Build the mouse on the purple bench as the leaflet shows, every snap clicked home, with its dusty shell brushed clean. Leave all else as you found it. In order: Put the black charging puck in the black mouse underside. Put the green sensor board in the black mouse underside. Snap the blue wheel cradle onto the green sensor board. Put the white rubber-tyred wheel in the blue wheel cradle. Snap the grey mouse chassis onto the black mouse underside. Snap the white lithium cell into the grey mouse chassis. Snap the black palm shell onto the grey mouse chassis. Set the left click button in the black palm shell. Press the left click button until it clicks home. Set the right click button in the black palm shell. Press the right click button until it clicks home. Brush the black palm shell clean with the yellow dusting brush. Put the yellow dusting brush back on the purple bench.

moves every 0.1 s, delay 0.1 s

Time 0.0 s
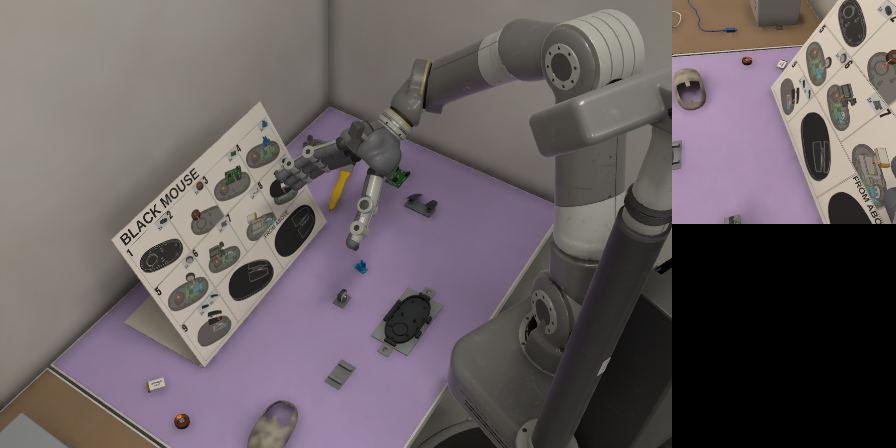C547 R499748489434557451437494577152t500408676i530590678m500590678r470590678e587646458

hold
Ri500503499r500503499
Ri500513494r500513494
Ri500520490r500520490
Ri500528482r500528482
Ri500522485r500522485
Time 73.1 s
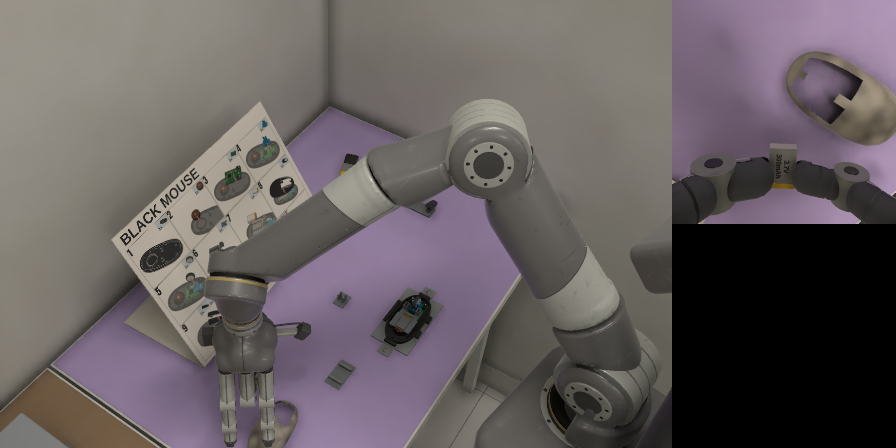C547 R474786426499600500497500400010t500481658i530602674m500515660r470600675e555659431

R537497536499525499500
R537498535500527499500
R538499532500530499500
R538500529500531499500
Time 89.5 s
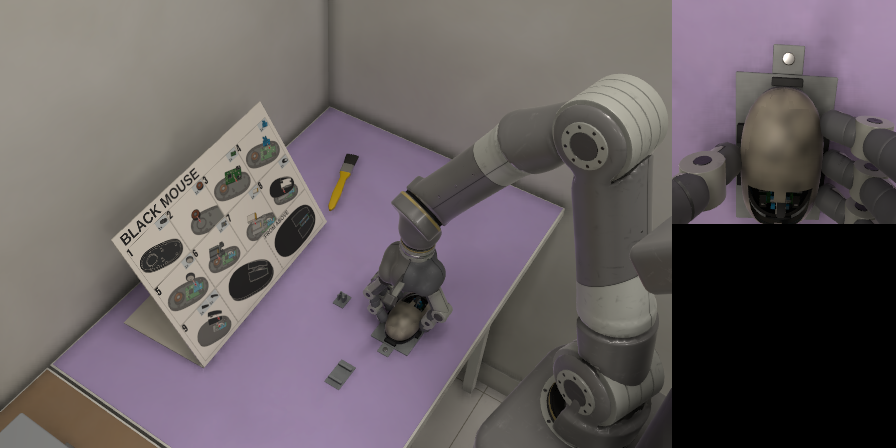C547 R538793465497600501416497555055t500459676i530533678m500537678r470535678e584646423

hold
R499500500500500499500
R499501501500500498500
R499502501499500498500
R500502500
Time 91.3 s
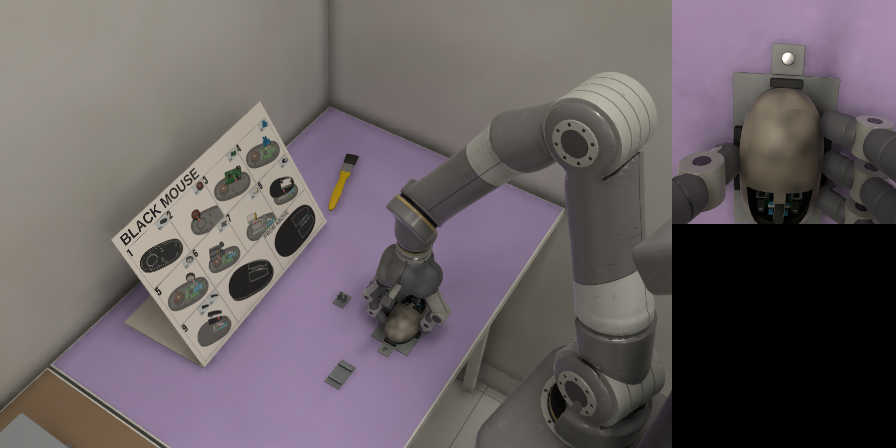C547 R538796465499600500416499555054t500459675i530532677m500536677r470535677e582647426

R500515500r500487498
R501516500
R501517500
R501515500
R501509500
R501502499
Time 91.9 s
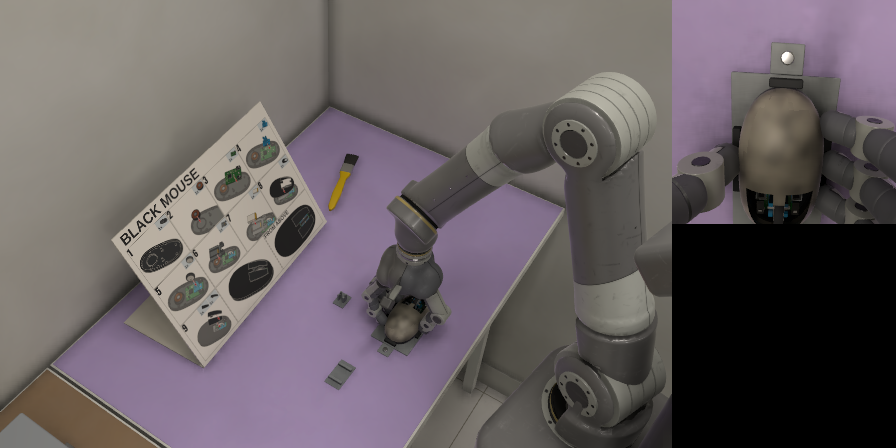C547 R538796465499600500416499555054t500459675i530532677m500536677r470535677e582648425

R500500499
R500499500
R500499500
hold
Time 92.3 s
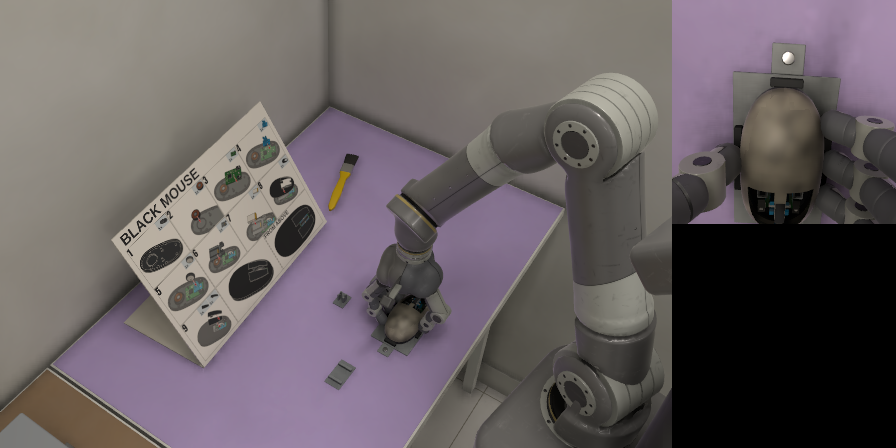C547 R538795465499600500416499555054t500459675i530533678m500537678r470536678e582647425

hold
Rt500520497i500492499m500490499r500491499
Rt500503504i500512504m500505503r500511503
Rt500477507i500554501m500526505r500549501
Rt500457503i500573491m500547501r500570491
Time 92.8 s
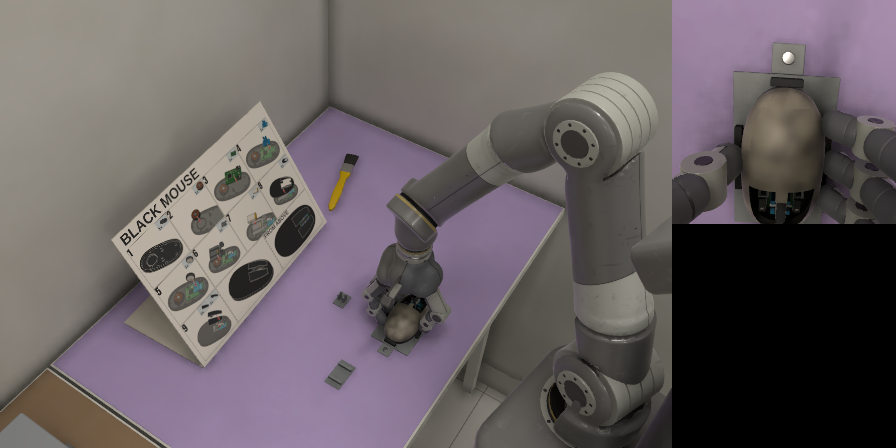C547 R538795465499600500416500555057t500460677i530539680m500540680r470541680e582647425

Rt500451497i500575475m500541498r500574476
Ri500545476m500525496r500539482
Rt500483495i500521485m500513496r500516490
Rt500492498i500509493r500510492
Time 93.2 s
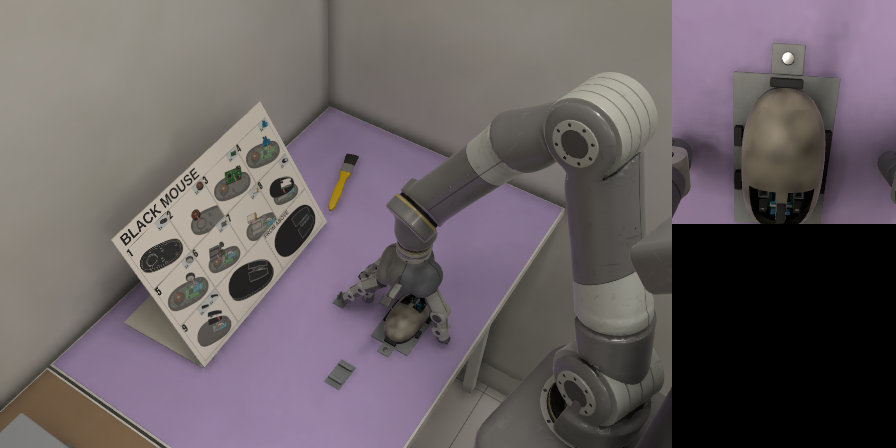C547 R538795465499600500416500555148t500413678i530619661m500584680r470616664e582647425

Rt500496499
R500496500t500506499m500492500
R500488500t500511499m500488500
R501482505500505499500m500489500
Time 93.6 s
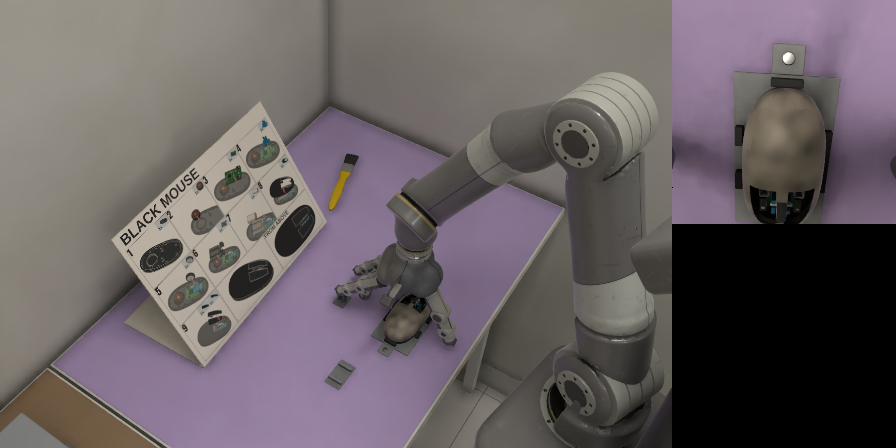C547 R538794465499600500416500555149t500413677i530625657m500585679r470624657e584647423

R502480513498514499500t500508499m500490500
R502483521497523499500t500508499m500489499
R503489526496529498500t500507500m500489500
R503493528496531497500t500507500m500489500
